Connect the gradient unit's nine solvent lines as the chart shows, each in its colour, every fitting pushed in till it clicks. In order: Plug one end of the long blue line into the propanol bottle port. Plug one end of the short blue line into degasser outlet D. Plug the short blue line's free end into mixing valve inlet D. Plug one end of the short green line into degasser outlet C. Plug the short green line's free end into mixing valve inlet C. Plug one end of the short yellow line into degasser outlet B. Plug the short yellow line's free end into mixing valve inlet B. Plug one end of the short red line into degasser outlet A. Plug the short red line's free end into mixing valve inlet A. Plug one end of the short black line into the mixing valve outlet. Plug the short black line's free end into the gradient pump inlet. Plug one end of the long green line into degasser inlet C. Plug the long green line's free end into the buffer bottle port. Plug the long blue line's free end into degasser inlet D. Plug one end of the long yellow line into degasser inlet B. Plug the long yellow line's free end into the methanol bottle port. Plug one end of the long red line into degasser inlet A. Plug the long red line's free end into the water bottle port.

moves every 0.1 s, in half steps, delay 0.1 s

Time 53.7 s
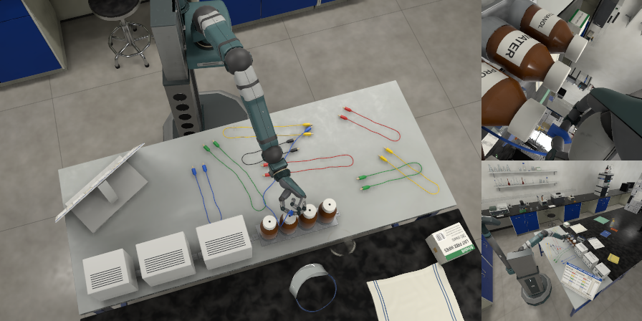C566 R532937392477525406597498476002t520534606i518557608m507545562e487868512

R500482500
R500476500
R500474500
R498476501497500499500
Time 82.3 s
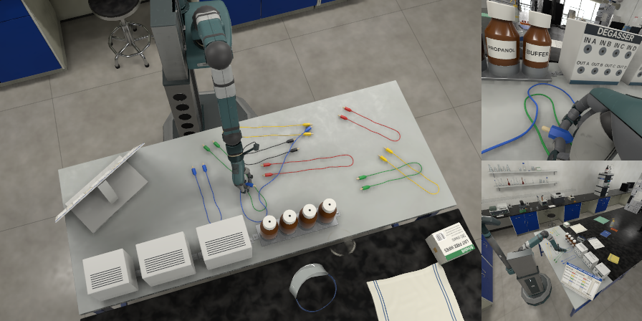C566 R495981438544588484467499406002t517534606i519557608m507545563e470857512

R512406515493480515500t501509496
R516392520491476521500t501510495i501490495m500500501
R521386522491472522500t501512494i501488493
R522386524491472522500t502514492i502486491
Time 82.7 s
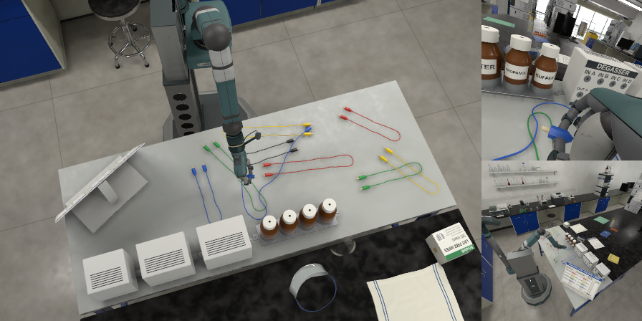C566 R496959442535593485483490402002t517534606i518557608m507545562e469838526

R522386526491472522500t502516491i503484490
R522386526491472522500t503518489i503482488
R525386527489472521500t503520488i503481487
R525386527489472521500
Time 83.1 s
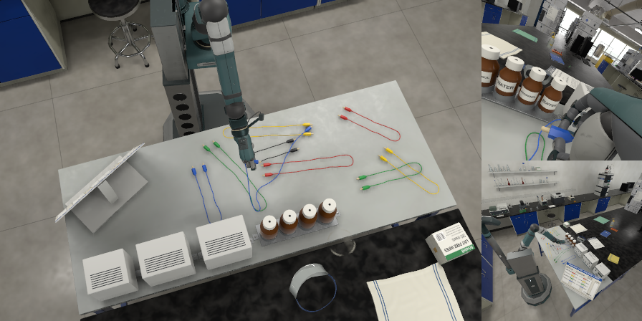C566 R500938446524596484502483401002t517534606i520557608m507546563e467828539

R525388527489472523500
R525388527489472523500
R523388528489472521500
R524388530489472521500
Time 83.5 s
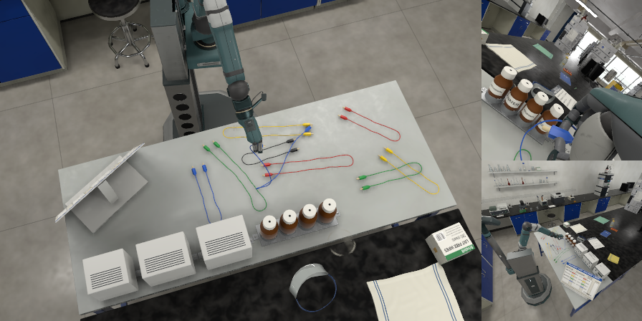C566 R504915451512597479525477406002t517534606i518557608m507546563e464819556

R524388530489472521500
R524388530489472521500
R524388530487472522500
R524388530487472522500
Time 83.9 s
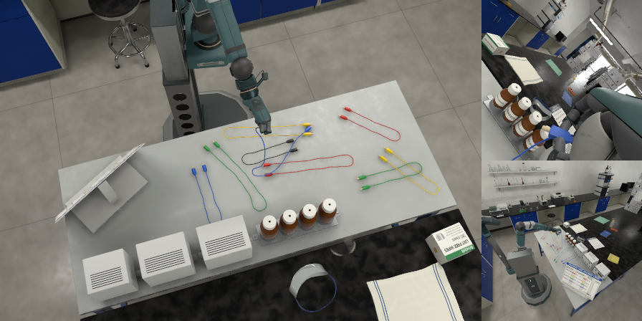C566 R508891457501596472547474416002t517534606i518557608m507546563e460815571

R524388530487472522500
R522390530487472522500t503519489i504482488
R522390530486472520500t503520488i504481487
R522390530486474520500
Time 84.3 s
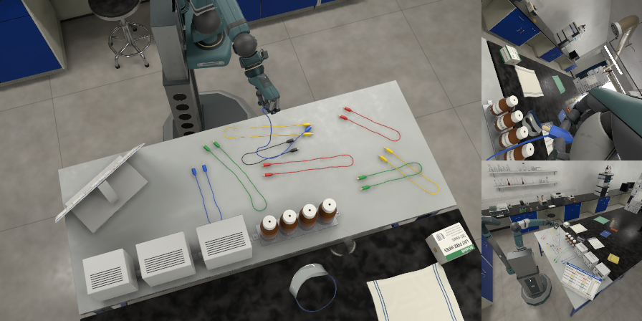C566 R512868463493592461567476430002t517534606i519557608m507546563e456814581

R524390530484472521500t503518489i504483489
R522390530484472521500t502516491i503485491
R523390532484472521500t502514492i503487492m500500499
R522390530484474521500t501512494i502488494
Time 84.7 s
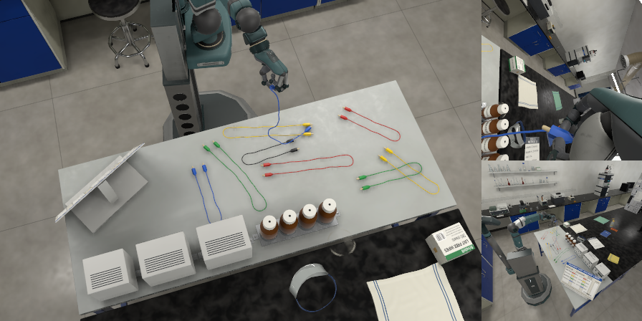C566 R516845469488585449583480447002t518534606i518557608m507546563e454814585

R522390530484474521500t501510495i502490495
R522392530482474520500t502512494i502488493
R520392531482474520500t502514492i500486491m500500501
R520392531482474520500t502516491i503484490
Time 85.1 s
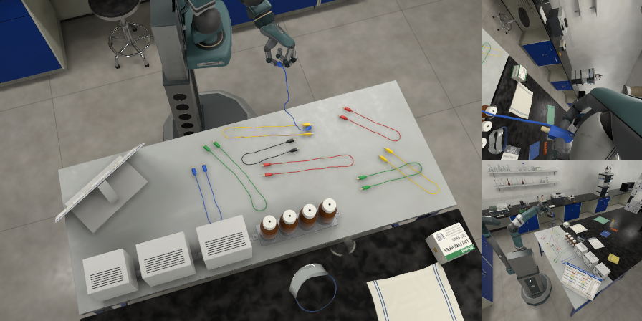C566 R520818476487575435594489469002t518534606i518557608m507545562e455814584

R522392530482474520500t502518489i504483488
R520392531480474520500t503520488i504481487
R519398529481476518500t503520487
R516410526483478517500
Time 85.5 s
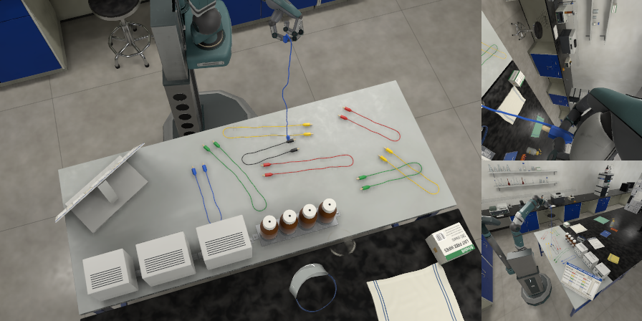C566 R524798481489565425599499486002t518534606i518557608m507546563e458814580

R512440515489486510500
R507474506495494504500
Rt502520488
R498500501t501516491i503485490m500500499
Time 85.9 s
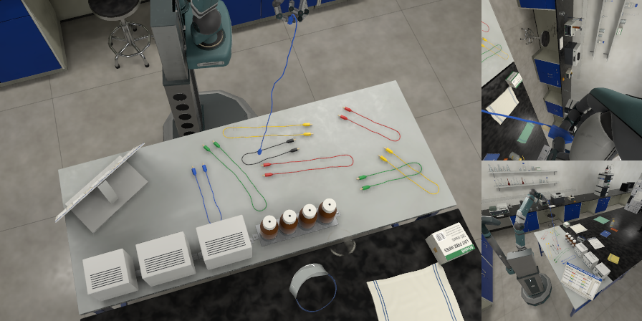C566 R527785484493558419600507496002t518534606i518557608m507546563e464815573

Rt501512494i502488493
Rt501509496i502491495
Rt501509495
R498500501
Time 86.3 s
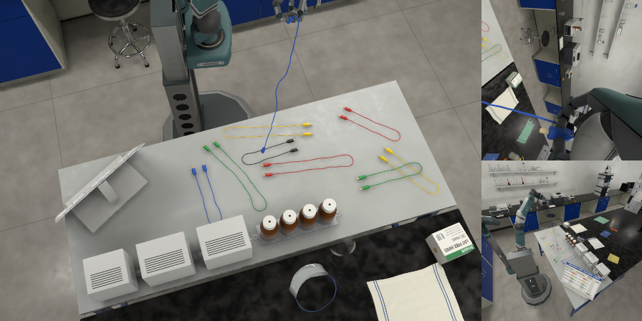C566 R526785484493557418600507496002t516534606i524556608m507546562e464815573

R493506505501500502500
R486516509503500503500
R480524516506502504500
R475532520508502505500
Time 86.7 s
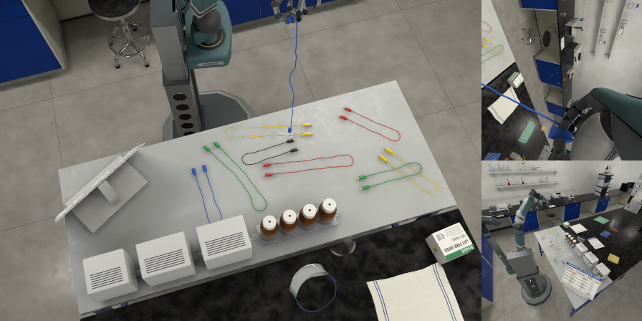C566 R525787486492558419600508496002t517534606i520557608m507546562e461814576

R467542525512504508500
R458552524512504510500t503510495i501489494m500500501
R454560498512510508500t503512493i502487492
R456564463508514505500t503514492i503486491
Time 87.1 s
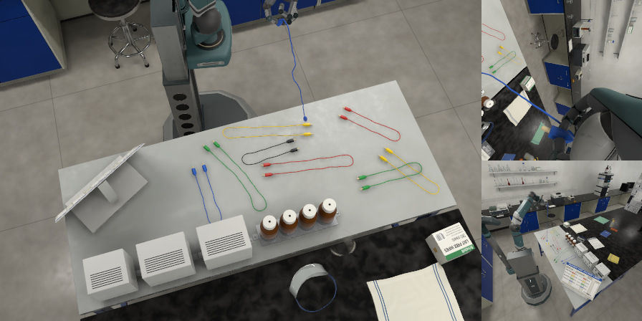C566 R518795490487563423599513494002t517534606i519557608m507546562e456814583

R472558425503516503500t502516491i503484490
R483546402500516500500t502518490i504483489
R490542393497516497500t503520488i505481487
R491542390494514496500i504481487
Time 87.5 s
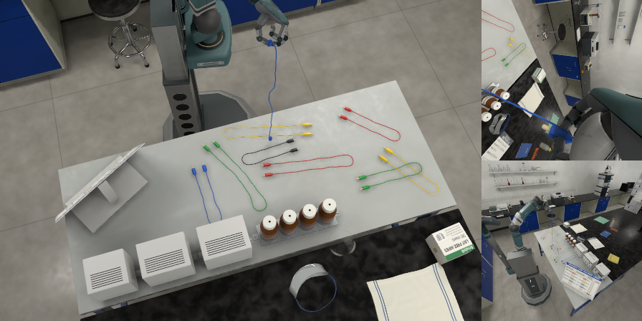C566 R511808475477565428597515483002t518534606i519557608m507546563e458814578

R490546393492512496500
R490548393492512496500
R491552395492510496500
R492554396493508498500
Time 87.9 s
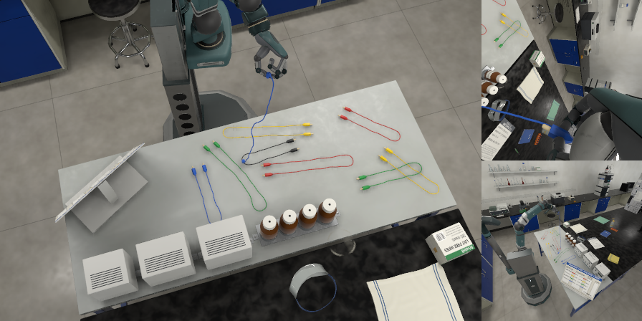C566 R510818453472563427596512473002t518534606i519556608m507546563e462816567

R493558400491508499500
R493562400492508496500
R494564402492508496500
R494566404493506498500
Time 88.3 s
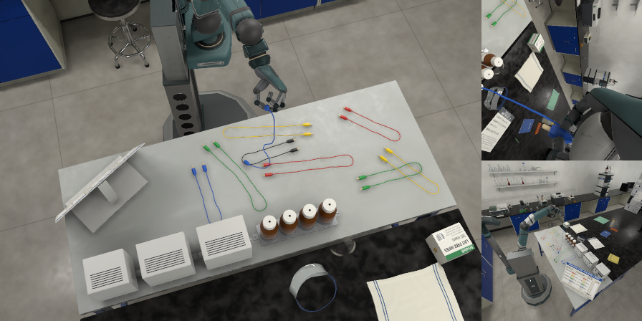C566 R508830432468560427594509467002t518535606i519557608m507546563e466820554

R496568408493506498500
R497572412493504498500
R505580421491502499500
R516592434491500499500
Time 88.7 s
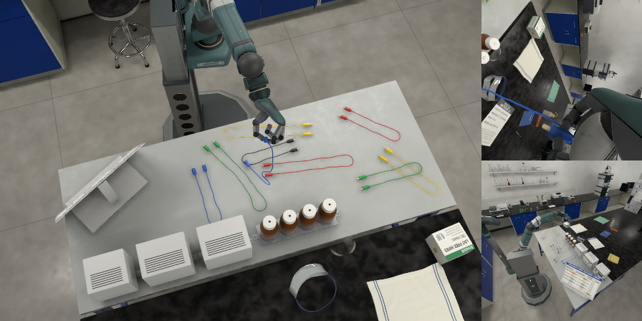C566 R507843416466558426593507463002t518535606i519557608m507546563e469825544

R524598449492500496500
R530602459492498496500
R534604466493496498500
R536608472493496498500
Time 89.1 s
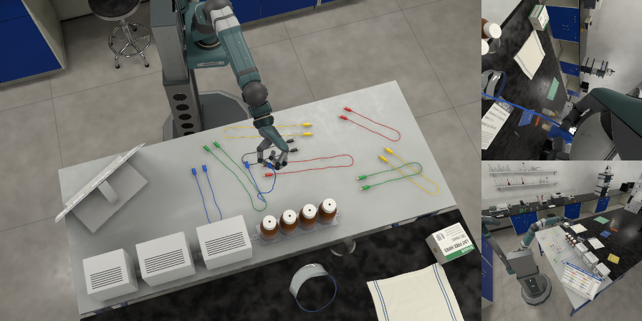C566 R512865403467555423593503463002t518535606i519557608m507546563e472833534

R538608475495496498500t502518489i504482488
R537608480495496498500t501515492i503485491
R538608482493496498500t501514492i503486491
R536608482493496498500t502515492i503485491
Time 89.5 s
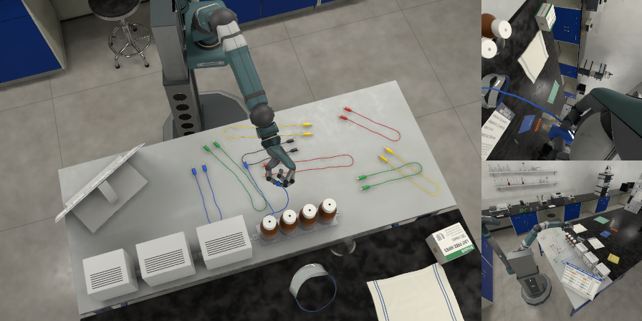C566 R518885398470553421594501465002t518534606i519557608m507546563e476838529

R535608485495496498500t502513493i503487492
R535608485495496498500t502515492i503485490
R534610488493496498500t501511494i502488493m500500499
R531608491493496498500t501511495i502489494
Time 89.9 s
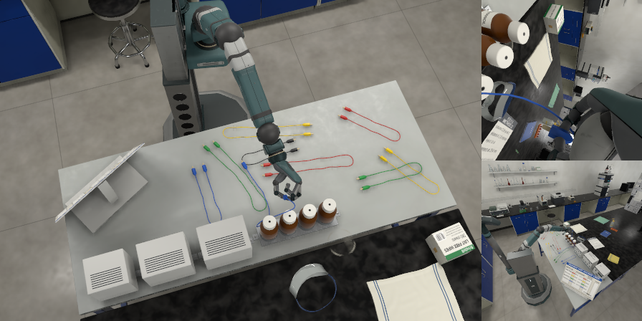C566 R526910394473549417595498468002t518534606i519557608m507546563e482851519

R523600494495498498500t502513493i500487492
R516588496497498497500t502510496i497490495
R510572498
R504554500497500499500i502489494m500500501
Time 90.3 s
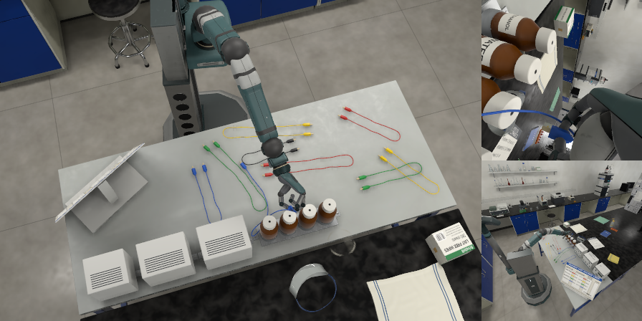C566 R530929392475547416595496469002t517534606i519557608m507546562e484860515

R503532501t502511495
hold
hold
hold
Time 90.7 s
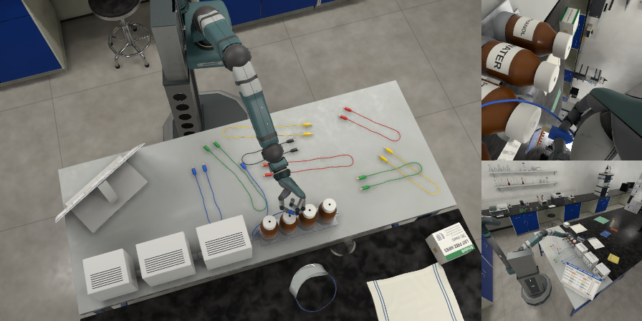C566 R531936392475547415595495470002t517534606i518557609m507546563e485864513

hold
R500508500493500498500
R499516498486498497500
R499518498489500498500t502512494i502488493
R499512498t502511495i502489494
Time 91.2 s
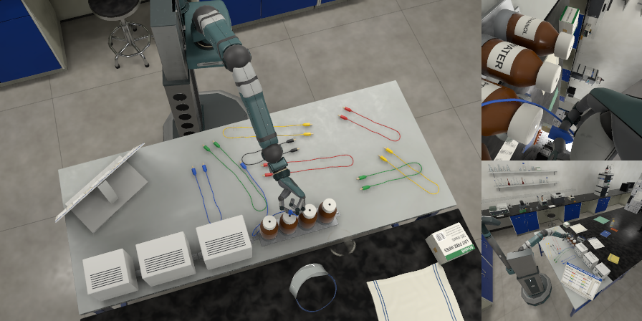C566 R531938392476542412595492470002t517534606i518557609m507546563e486867512

R500508500498500501500
R500508500
R500506500
hold
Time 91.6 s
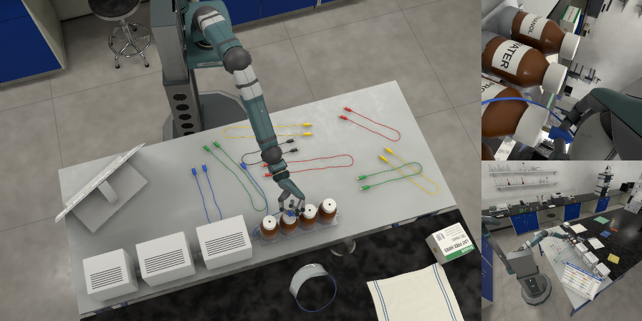C566 R531939392476541412595492471002t517534606i518557609m507546563e486868512

hold
Rt503513493i503487492
Rt503516491i504484490
R500506500504500500500t503518490i504483489
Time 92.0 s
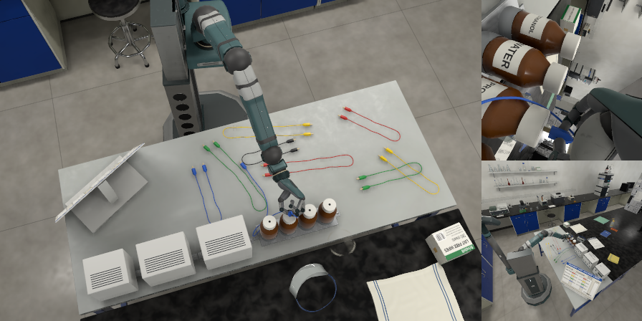C566 R531940392476541412595492471002t517534606i518557609m507546563e486868512

R498510501507500502500t503520488i504481487
R499512503504500500500t504522487i505480486
R499514503501502497500t504521487
R499516503500502496500
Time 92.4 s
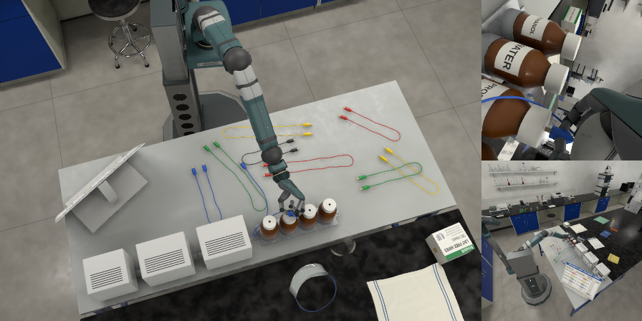C566 R531940392476543413595493470002t516535606i518557608m507546563e486868512

R498516501
R498516501499500498500
R498518501501500497500
R497520503
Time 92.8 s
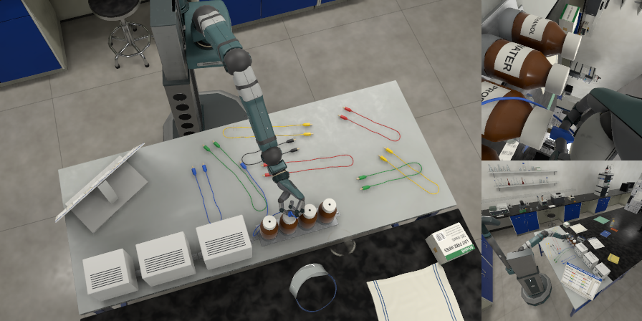C566 R531941392476543413595490469001t515535606i518557608m507546563e486869511

R497522503502500499500
R498522501
R498522501
hold
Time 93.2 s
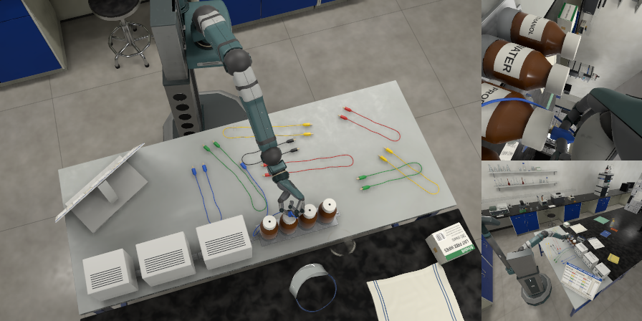C566 R531942392477543413594488469001t514535606i518557608m507546563e486869511

hold
hold
R498510501501500502500
R500500500
R500496500
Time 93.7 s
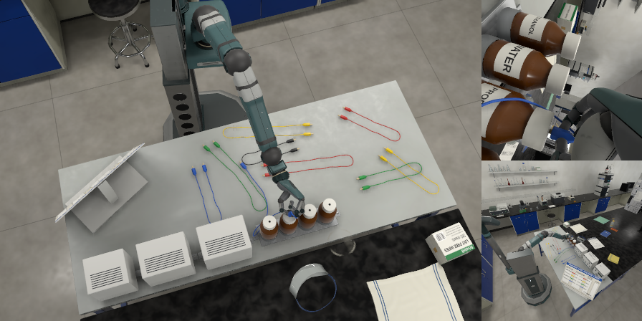C566 R531942392477543413594488469001t515535606i518557608m507546563e486869511

hold
R501496502
R501498502
hold
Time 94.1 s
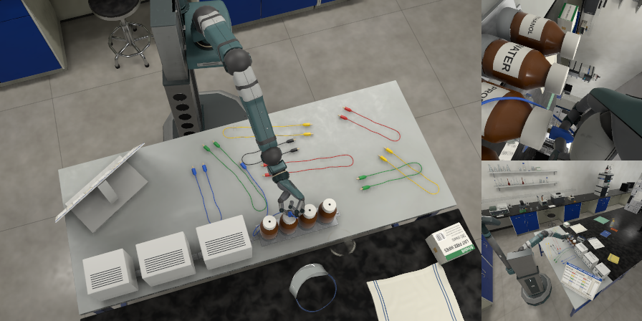C566 R531941392477543413594489469001t516535606i518557608m507546563e486868511

Rt504519488i504481487
Rt504521487i505479486
R500500500502500499500
R498502501504500500500
R498504501504502499500t504518490i504482489
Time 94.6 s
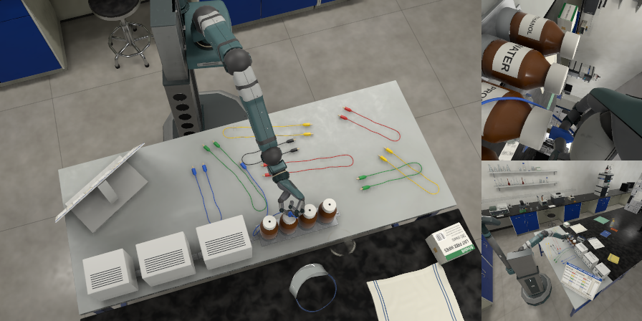C566 R531941391477544413594489469001t516535606i518557608m507546563e486868511

R498508501501502497500t503514493i503486492m500500499
R498510501499502496500t503515491i503484490
R498514501t504517490i504482489
R498516501501502497500t504519489i504481487
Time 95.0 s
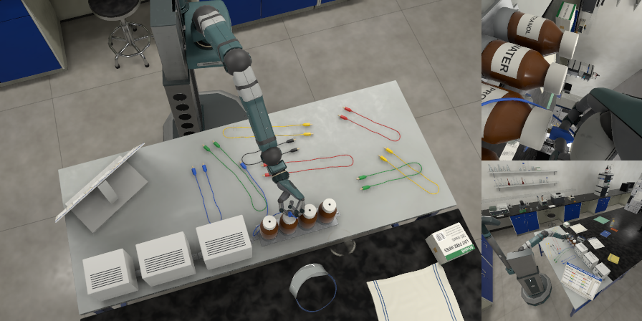C566 R531941391477544413594487468001t515535606i519557609m507546562e486869511

R498518501501502497500t505521487i504479485m500500501
R498520501
R498522501500500500500
R498524501
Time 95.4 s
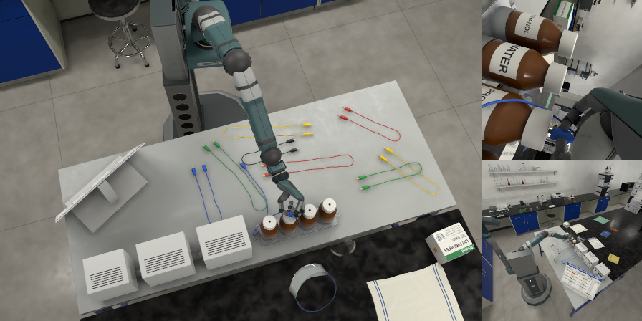C566 R531942391477545413593485468001t515535606i519557608m507546563e486869511

R498526501
hold
hold
R496518501
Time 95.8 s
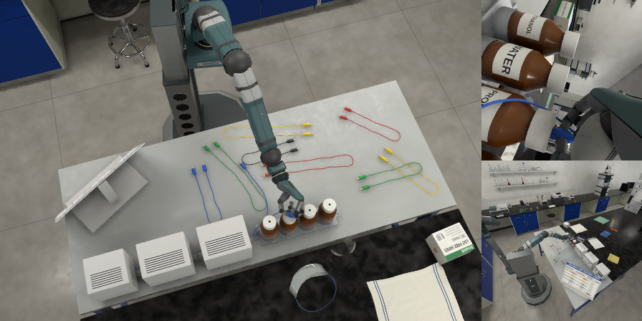C566 R531943391477544413593484468001t514536606i519557608m507546563e486870511

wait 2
R498508501
R501500502500500500500
R501498502
hold
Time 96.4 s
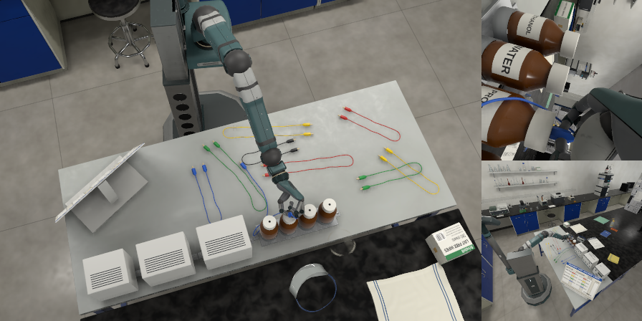C566 R531943391478545413593484468001t515535606i519557608m507546563e486870511

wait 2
Rt504515492i503486491m500499503
Rt503503499i500498497m500499506
Rt502495500i499507499m500498508
R500502500t502493501i499508499m499499507
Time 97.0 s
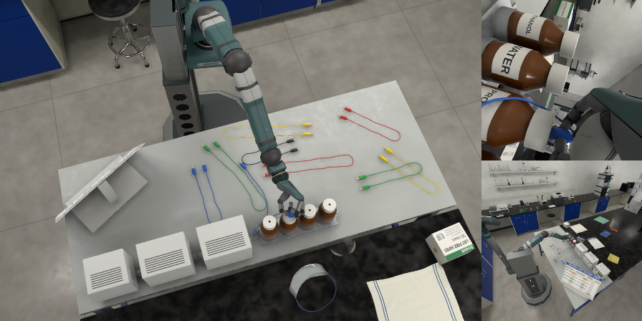C566 R531943391477544413593484468003t516534606i518560608m507544568e486870511

Rt502493502i499507500m499500505
Rt501497500m500500502
Rt500500499i500501500m500500503
Ri500499500
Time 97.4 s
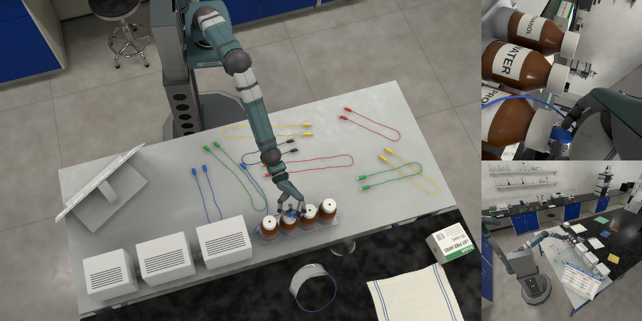C566 R531943391478544413593484468012t518528607i517566608m506543573e486870511

hold
Rm500501502
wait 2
R505490519501498502500t500498500i500502500
R510480543501496502500
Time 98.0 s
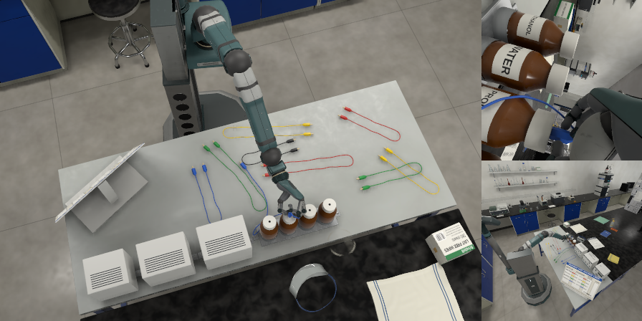C566 R531942393478545413594485468011t518529606i517566608m506544575e486868512

R511472564508494510500i500501500
R504476573516492520500m500500499
R492488576522490526500
R479502576526490531500
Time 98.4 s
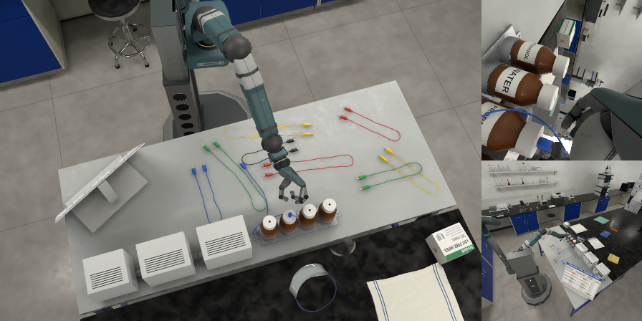C566 R532938407477549416596498473014t518527606i517567608m506544575e486854519

R470512575529490532500
R465518573529490532500
R459524568529488532500
R457526567531488533500
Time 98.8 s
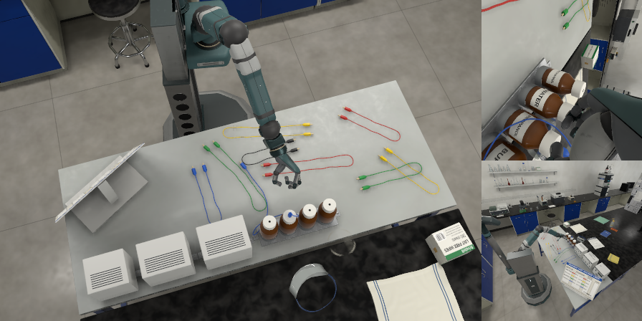C566 R525942423471559424595524483014t518527606i517567608m506544574e483844526

R455530563533488531500
R455530562532488529500
R453534562532486529500
R450534561532486529500
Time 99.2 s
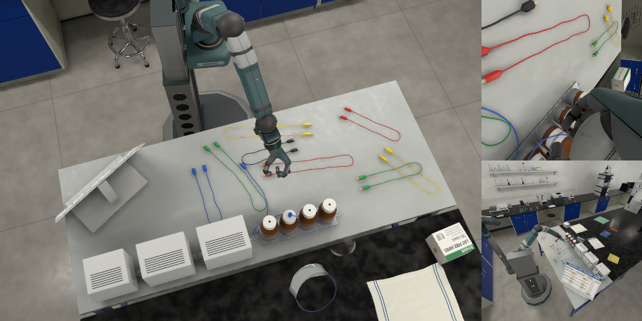C566 R517947435465566434590544497014t518527606i517567608m506544574e481841528

R449536559534486528500
R449536557535486525500
R449538557534486524500
R451536552534486522500
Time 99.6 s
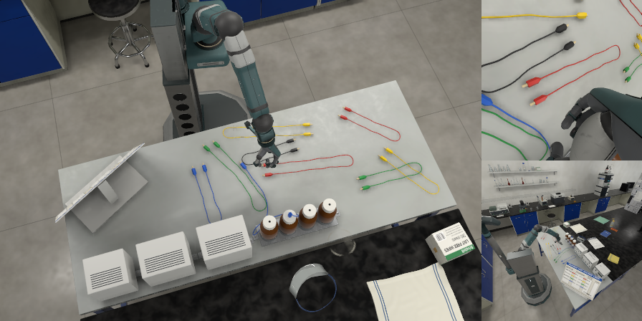C566 R506955448459573445579558518014t518527606i517567608m506544574e480840528

R469522533522492513500
R488508513510498505500
hold
hold
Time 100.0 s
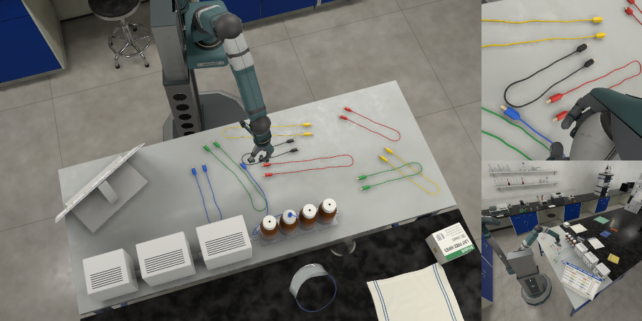C566 R501959454456576453573561529014t518527606i517567608m506544574e479841527

hold
B502500495
B506500485
B512500473
R499502498 B516499463
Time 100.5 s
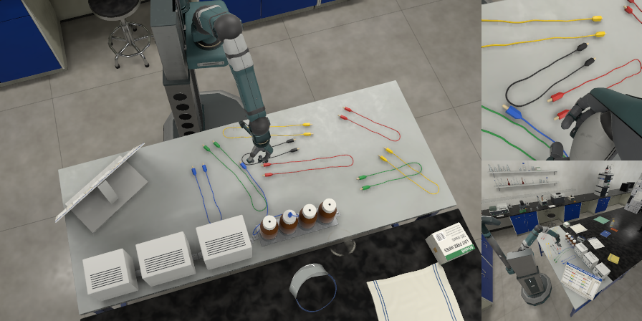C566 R499959452454576454574561527014t518527606i517567608m506544574e479841526

B521499453
B524499445
B528498437
B530498429
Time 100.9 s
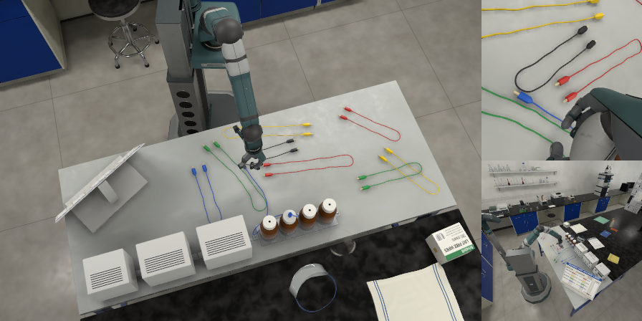C566 R489959445448576461577561517014t518527606i517567608m506544574e480841520

R499500498 B533498425
B535498422
B536497418
R500500500 B536497416
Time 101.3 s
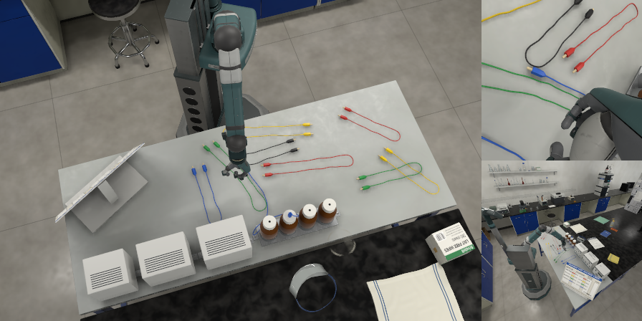C566 R471959437441576473579561499014t518527606i517567608m506544574e478841512

B536497418
R499500501500500500500 B535497421
R500500500 B534497424
B531498429
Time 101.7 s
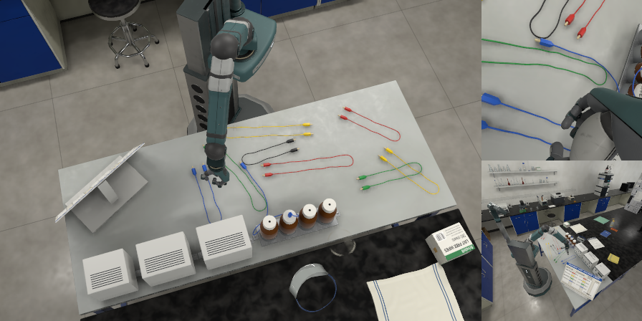C566 R450959433436576488577561480014t518527606i517567608m506544574e475841504

B528498436
B525498442
B522499450
B518499461
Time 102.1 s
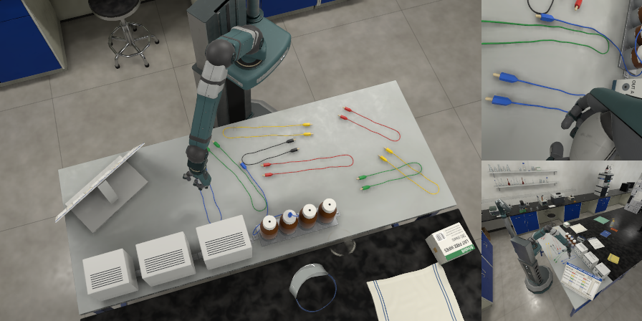C566 R434959434435576500572561466014t518527606i517567608m506544574e472841499

R502500501 B513499471
B508499481
hold
R502498501
